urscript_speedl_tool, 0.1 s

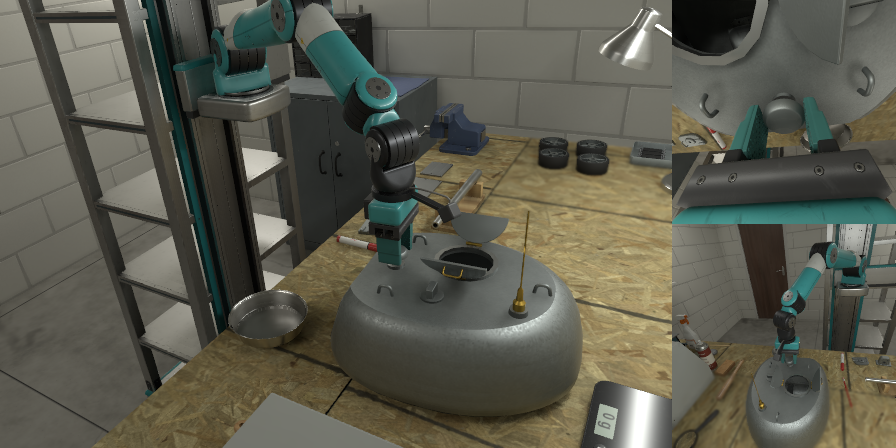R 65 468 778, 0 100 0, -44 0 -90, 43. Camera 1529, -4 47 88, 100 8 0

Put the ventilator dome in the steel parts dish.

speedl(in_tool([-0.115, 0.033, -0.114, 0.00, 0.00, 0.00]), a=5)
rq_move(167)
